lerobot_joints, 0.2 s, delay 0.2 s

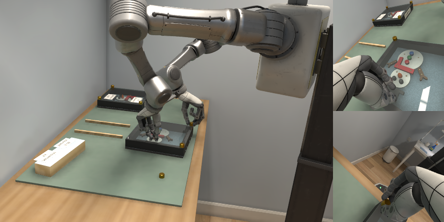R joints 70 23 -93 84 -79 93 44, 405 -40 71, 0 0 -100, -87 -50 0, 9, tips 16 38 134, 26 63 135, 6 63 135, -11 46 60. L joints 83 58 -116 118 -147 31 -84, 467 173 69, -21 -14 -97, -92 36 15, 4, tips 17 -40 135, 26 -61 136, 7 -58 134, -11 -43 71. Torso joints 811. Base. Camera -134 1256 635, 43 -83 -35, -88 -48 6
{"right_j1.pos": 70.3, "right_j2.pos": 23.1, "right_j3.pos": -92.9, "right_j4.pos": 83.6, "right_j5.pos": -79.0, "right_j6.pos": 92.5, "right_j7.pos": 43.5, "right_grip.pos": 9, "right_thumb_x.pos": 16.4, "right_thumb_y.pos": 37.5, "right_thumb_z.pos": 134.1, "right_index_x.pos": 25.8, "right_index_y.pos": 62.6, "right_index_z.pos": 135.1, "right_middle_x.pos": 6.1, "right_middle_y.pos": 63.5, "right_middle_z.pos": 134.9, "right_ring_x.pos": -11.0, "right_ring_y.pos": 46.3, "right_ring_z.pos": 60.4, "left_j1.pos": 83.1, "left_j2.pos": 58.3, "left_j3.pos": -116.2, "left_j4.pos": 117.6, "left_j5.pos": -147.4, "left_j6.pos": 31.2, "left_j7.pos": -84.3, "left_grip.pos": 4, "left_thumb_x.pos": 16.7, "left_thumb_y.pos": -39.9, "left_thumb_z.pos": 134.7, "left_index_x.pos": 25.6, "left_index_y.pos": -61.5, "left_index_z.pos": 135.7, "left_middle_x.pos": 6.6, "left_middle_y.pos": -58.1, "left_middle_z.pos": 134.3, "left_ring_x.pos": -10.5, "left_ring_y.pos": -43.3, "left_ring_z.pos": 71.4, "t1.pos": 811.3, "forward.pos": 0.0, "left.pos": 0.0, "turn_left.pos": 0.0}

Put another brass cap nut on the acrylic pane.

{"right_j1.pos": 60.2, "right_j2.pos": 35.4, "right_j3.pos": -83.8, "right_j4.pos": 89.6, "right_j5.pos": -73.3, "right_j6.pos": 73.0, "right_j7.pos": 79.2, "right_grip.pos": 0, "right_thumb_x.pos": 11.5, "right_thumb_y.pos": 55.4, "right_thumb_z.pos": 128.1, "right_index_x.pos": 23.9, "right_index_y.pos": 54.5, "right_index_z.pos": 132.2, "right_middle_x.pos": 5.8, "right_middle_y.pos": 53.1, "right_middle_z.pos": 130.2, "right_ring_x.pos": -11.0, "right_ring_y.pos": 46.4, "right_ring_z.pos": 60.4, "left_j1.pos": 82.5, "left_j2.pos": 58.0, "left_j3.pos": -116.3, "left_j4.pos": 117.1, "left_j5.pos": -147.6, "left_j6.pos": 30.8, "left_j7.pos": -84.2, "left_grip.pos": 12, "left_thumb_x.pos": 16.6, "left_thumb_y.pos": -39.9, "left_thumb_z.pos": 134.7, "left_index_x.pos": 25.7, "left_index_y.pos": -61.1, "left_index_z.pos": 135.9, "left_middle_x.pos": 7.6, "left_middle_y.pos": -76.6, "left_middle_z.pos": 141.3, "left_ring_x.pos": -10.6, "left_ring_y.pos": -43.3, "left_ring_z.pos": 71.5, "t1.pos": 810.3, "forward.pos": 0.1, "left.pos": 0.0, "turn_left.pos": 0.0}
